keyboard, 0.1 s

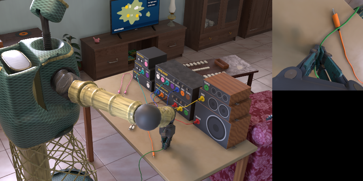R 191 1330 1573, 0 100 -1, -79 0 61, 2. Base. Camera 1350, 1 52 86, 100 -1 0

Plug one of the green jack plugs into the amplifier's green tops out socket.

> x2
